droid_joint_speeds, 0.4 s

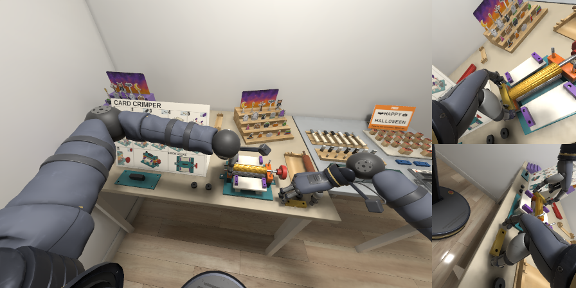R joints 47 56 -50 107 100 -78 -56, 443 -201 29, 0 0 -100, -11 99 0, 84, tips 15 -3 124, 24 96 125, 6 96 125, -10 40 66, -22 39 59. L joints 91 30 -96 118 52 -88 97, 502 54 90, 0 -2 -100, -99 -10 0, 67, tips 15 -6 125, 23 -87 126, 6 -87 125, -10 -43 56, -22 -42 51. Torso joints 657. Base. Camera 131 20 525, 72 18 -67, 25 -97 0

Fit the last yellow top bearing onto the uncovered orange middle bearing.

[-0.06, -0.01, -0.02, -0.04, -0.04, 0.05, -0.06, 0.24, 0.000, 0.013, 0.000, 0.000, -0.018, -0.002, 0.000, -0.013, 0.000, 0.000, 0.000, 0.000, 0.000, 0.000, 0.000, 0.00, 0.00, 0.00, -0.01, 0.00, 0.00, 0.00, 0.25, -0.002, 0.061, 0.004, 0.002, -0.035, 0.000, 0.001, -0.035, 0.004, 0.000, 0.000, 0.000, 0.000, 0.000, 0.000, 0.000, 0.000, 0.000, 0.000]
